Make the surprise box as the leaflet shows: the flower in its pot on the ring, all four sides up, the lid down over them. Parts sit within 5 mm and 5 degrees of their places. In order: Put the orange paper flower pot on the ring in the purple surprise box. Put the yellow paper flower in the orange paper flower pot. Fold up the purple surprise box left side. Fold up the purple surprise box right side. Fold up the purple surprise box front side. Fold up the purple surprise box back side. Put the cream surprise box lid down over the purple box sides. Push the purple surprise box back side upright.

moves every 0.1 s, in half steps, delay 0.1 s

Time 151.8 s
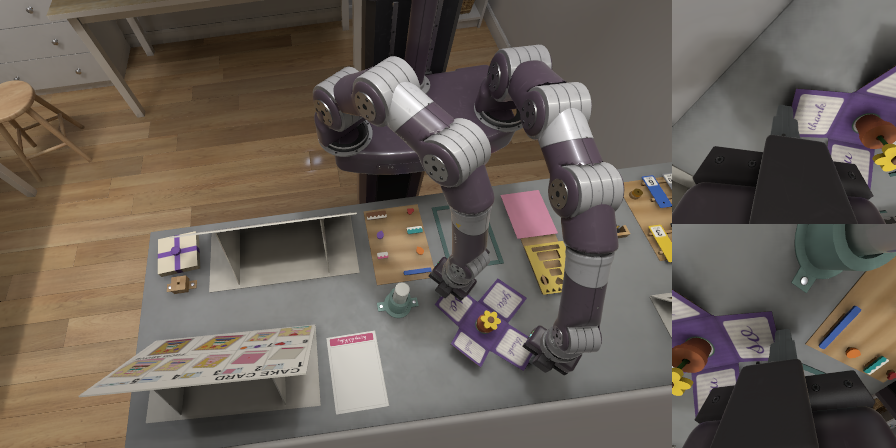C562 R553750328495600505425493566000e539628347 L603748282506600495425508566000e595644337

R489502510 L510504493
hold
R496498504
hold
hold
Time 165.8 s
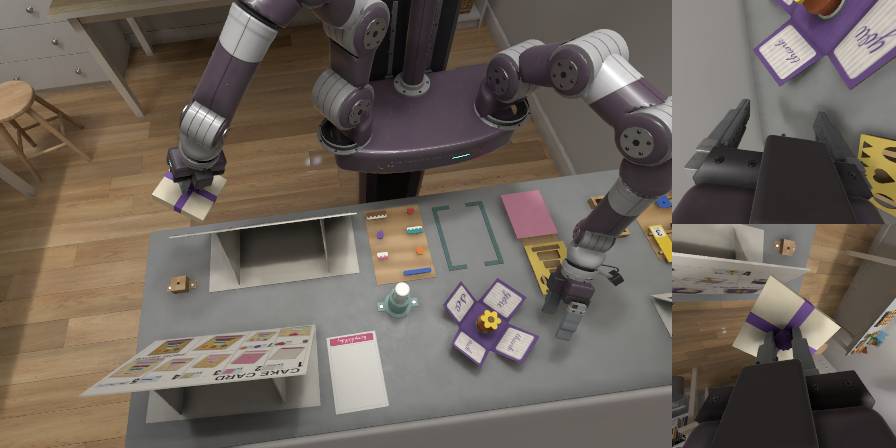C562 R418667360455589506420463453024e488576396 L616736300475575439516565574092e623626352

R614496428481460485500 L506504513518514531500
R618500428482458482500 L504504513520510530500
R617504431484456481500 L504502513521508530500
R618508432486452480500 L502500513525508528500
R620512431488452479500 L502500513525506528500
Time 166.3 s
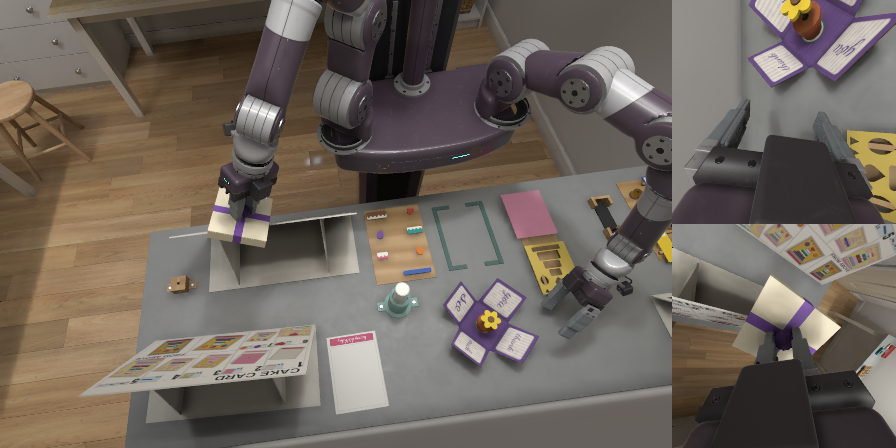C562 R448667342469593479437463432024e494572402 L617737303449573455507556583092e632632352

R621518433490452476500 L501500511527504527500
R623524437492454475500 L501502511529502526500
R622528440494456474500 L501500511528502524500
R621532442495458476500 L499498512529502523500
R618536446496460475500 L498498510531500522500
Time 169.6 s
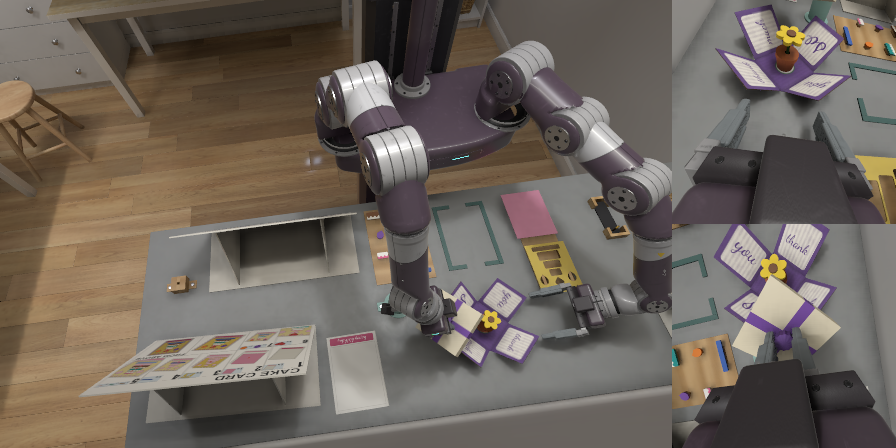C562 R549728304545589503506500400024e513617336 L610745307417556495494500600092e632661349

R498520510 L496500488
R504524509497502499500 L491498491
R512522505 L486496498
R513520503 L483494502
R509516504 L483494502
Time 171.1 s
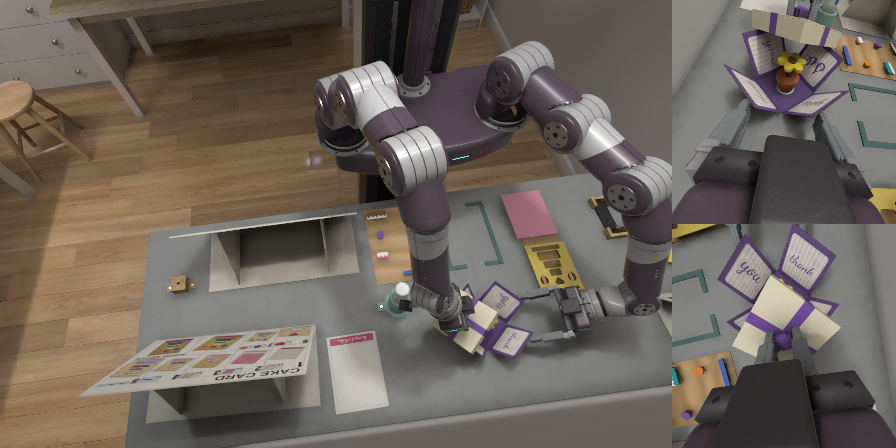C562 R560730305544590502505500400024e521619338 L598740305415552494493500600080e627655345

R527486505 L482490500498500505500
R529488504499500503500 L483494502501500506490
R530488503499500503500 L485496501501500506490
R529490504 L485496501498500505490
R526492503501500502500 L485496501498500505490
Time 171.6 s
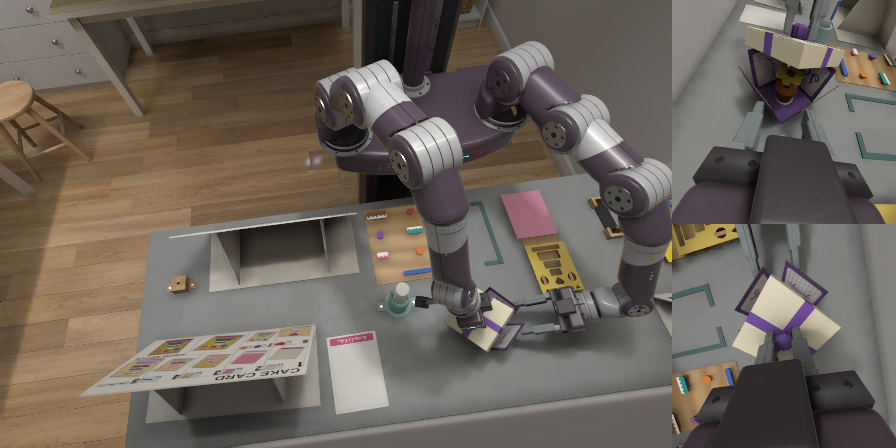C562 R568727306542591502505500400024e526617340 L594738304413548494493500600045e626655344

R522494505499500503500 L486498503500500504490
R517496503 L487500502501500502488
R513498503 L489500501501500502493
R510498502500500500500
L495498503
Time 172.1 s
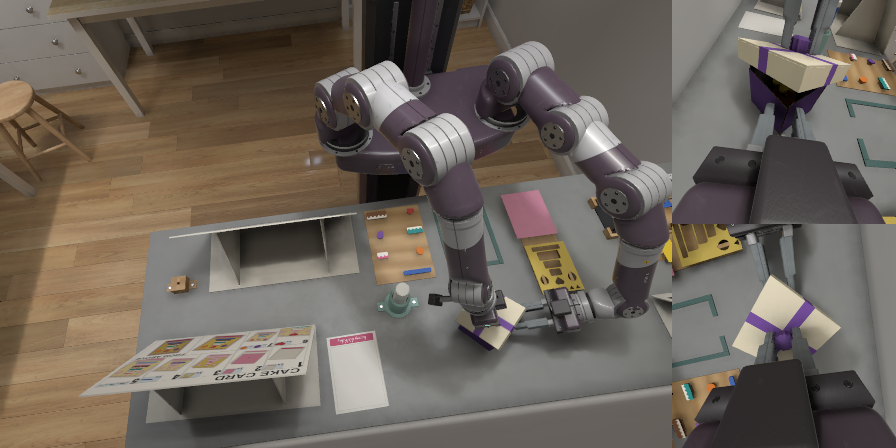C562 R573726306540591502505500400024e530618341 L592738304411545495494499600028e625657344

R501498502 L496498502
R499498503500500500500
hold
hold
hold
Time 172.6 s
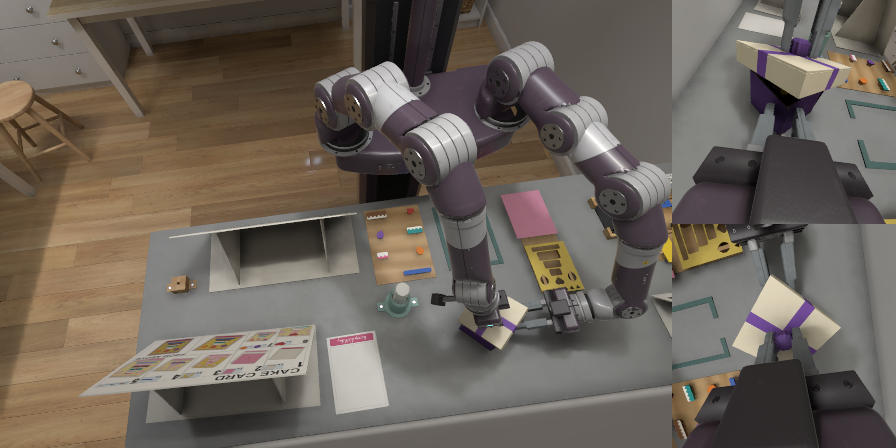C562 R574726306540592502505500400024e530618341 L591738304411545494494500600028e625657344

hold
L496498504
hold
R498498501500500500500
R501500502500500504500
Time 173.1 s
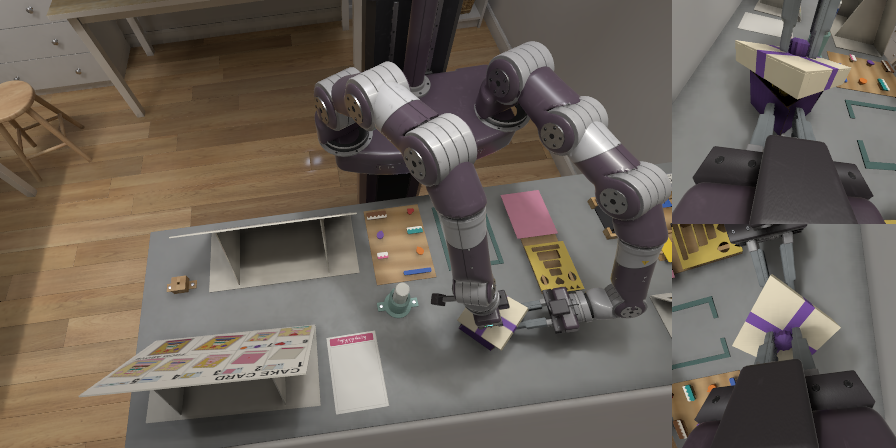C562 R574726306540592502505500400024e530618341 L591738305411545494493500600028e625656344

R502502504499500512500
R504504503498500514500
R504504503500500513500
R504504503499500512500
R504504503499500512500
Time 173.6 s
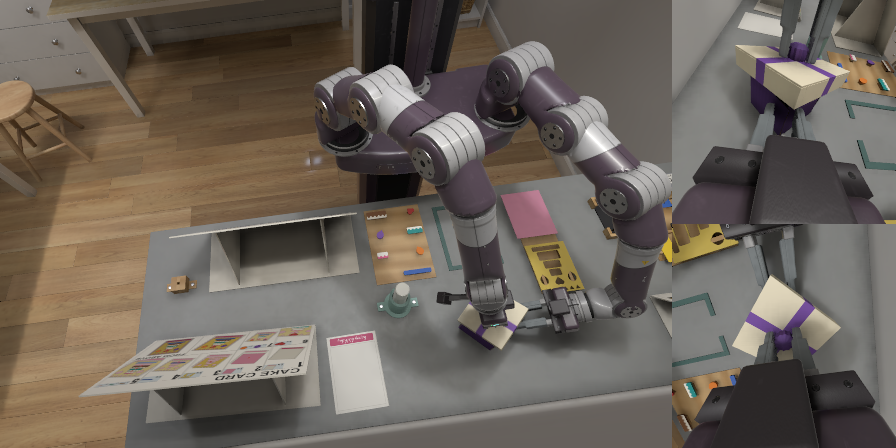C562 R575728306530595502505500400024e534618342 L591738305411545494493500600028e625656344

R504504503498500514500
R503504501500500513500
R501502502499500507500
hold
hold
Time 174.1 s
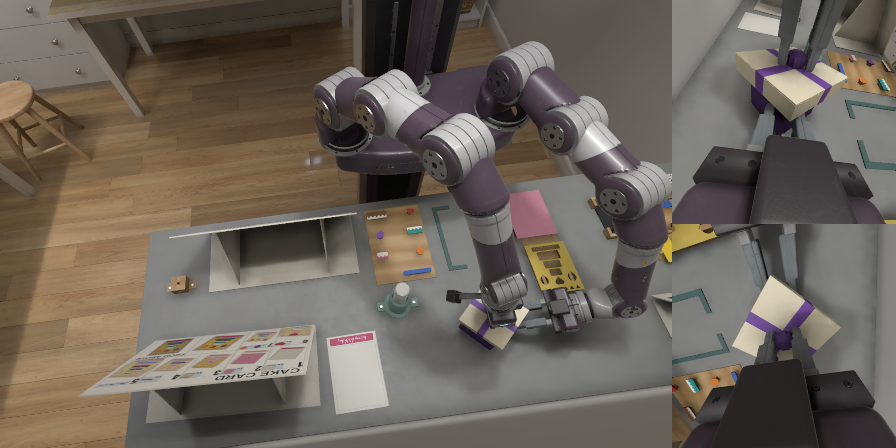C562 R576729306521598501505500400024e537620343 L591738305411545494494500600028e625656344

R496498502500500500500
hold
hold
R499498503 L504498503497500499540
L510500502497500499540
R501500502500500504500 L517500503500500500540
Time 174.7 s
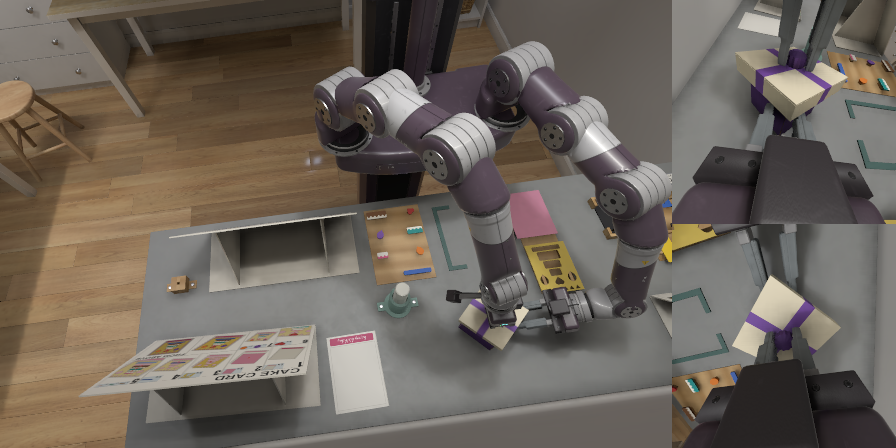C562 R576729306521598501505500400024e537620343 L592738305411546494494501600068e626656344

R501502502500500509500 L521500503500500500526
R503506501498500514500 L522500505
R504508503497500517500 L522500505500500500500
R502510504498500519500 L521500503
R504508503499500516500 L519502502
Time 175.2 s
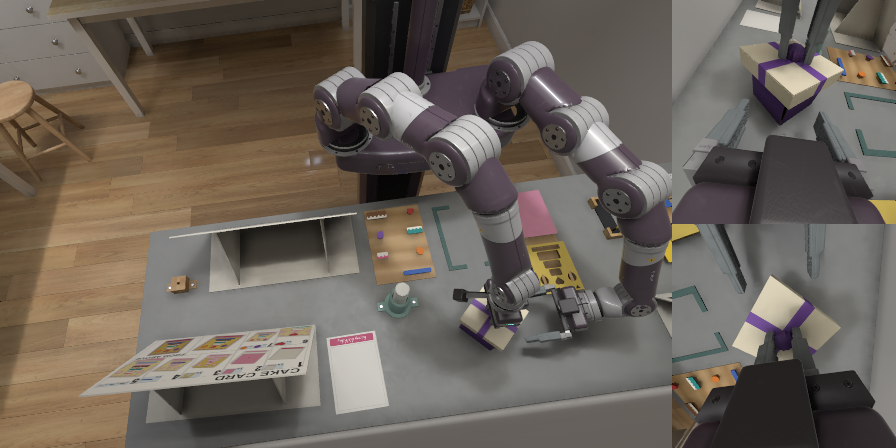C562 R577731306510599500505500400024e542623344 L598739305411545494494500600094e629659346

R501508502500500513500 L513500503
R499506503498500510500 L508498503
R498504501
hold
R499502503
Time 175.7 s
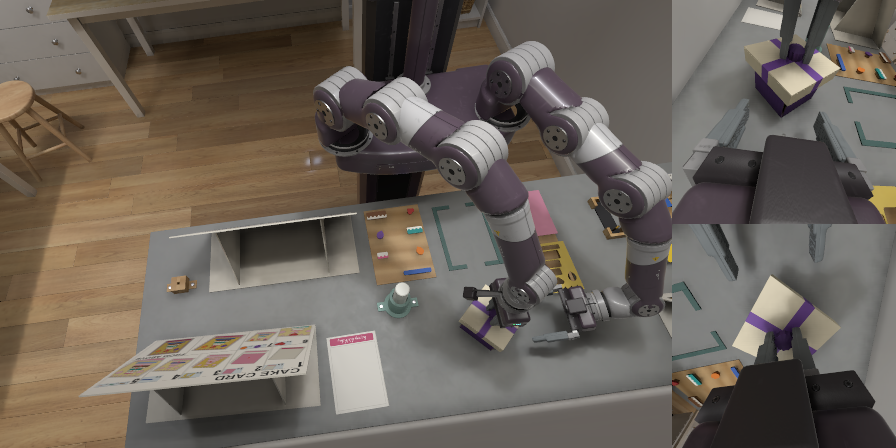C562 R578732306500600499505499400024e545627345 L601739305411545494494500600094e630661347

hold
hold
R497500504500500500530 L498498501
R496496502 L501496502
R496484502 L510488502
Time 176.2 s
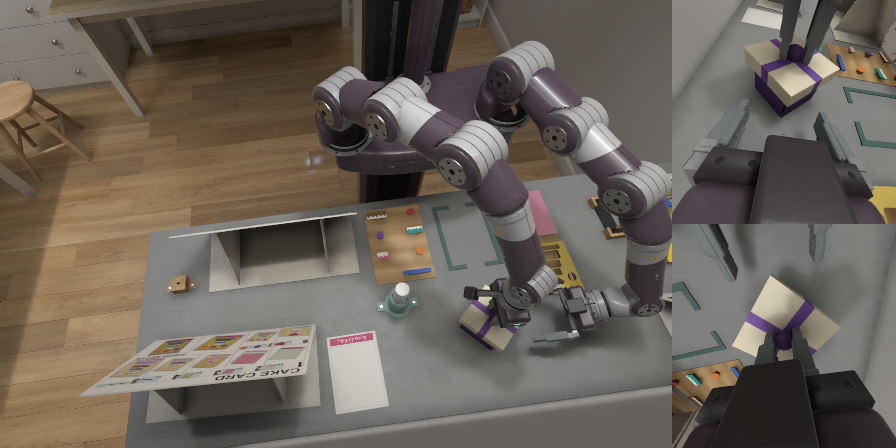C562 R578732306500600499505499400039e545627345 L601739305411545494494500600094e630661347

R498468501 L521476503
R499450503 L535462503
R499436503 L544456503
R497434504 L538462504
R496438502 L528472502
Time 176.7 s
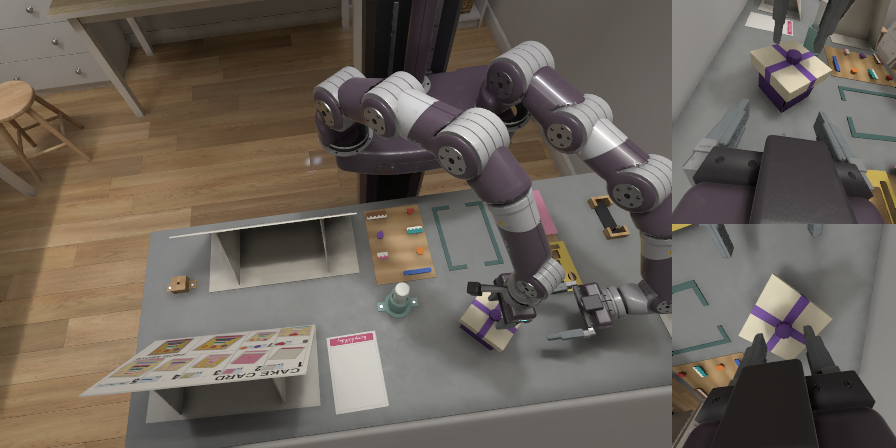C562 R578720306500600499505499400054e543617347 L610731306411545494493500600094e634657350

R496450502 L512484501
R498464501 L503492501
R498480501
hold
hold
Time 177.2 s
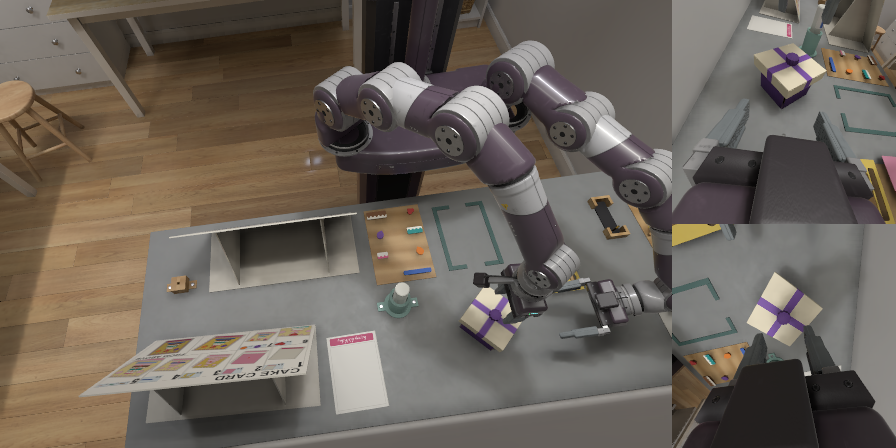C562 R578712306500600499505499400054e541613349 L612729305411545494494500600094e635656350

R497500504
hold
hold
hold
hold
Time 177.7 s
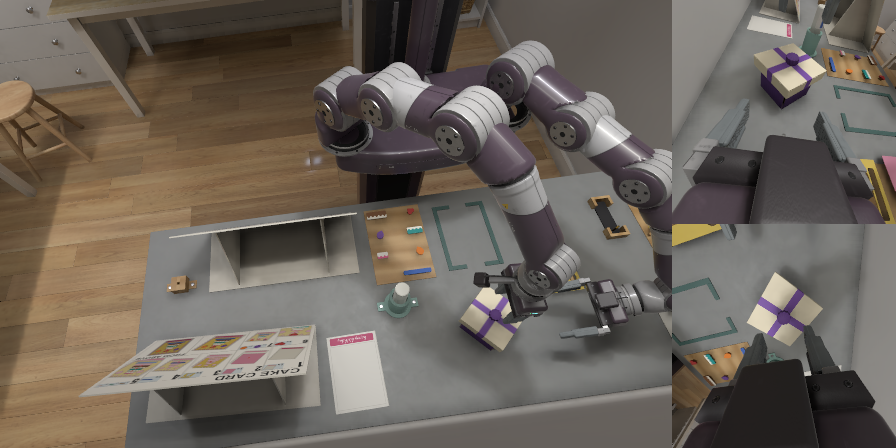C562 R578712306500600499505499400054e541613349 L612729305411545494494500600094e635656350

hold
hold
hold
hold
hold
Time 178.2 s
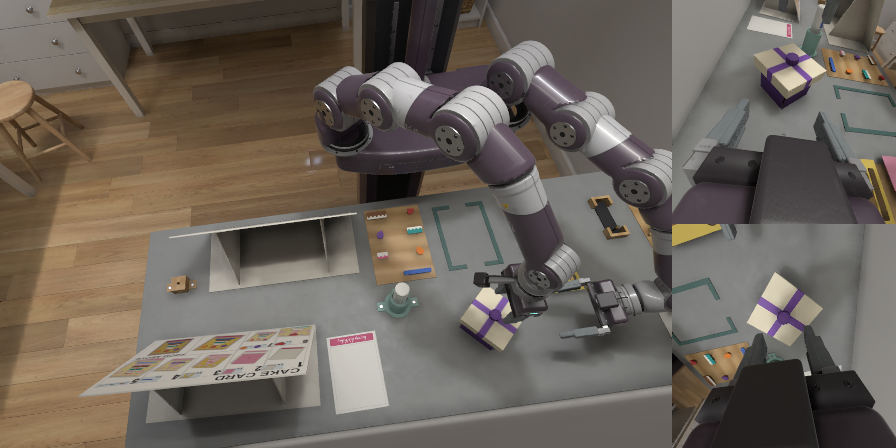C562 R578712306500600499505499400054e541613349 L612729305411545494494500600094e635656350

done
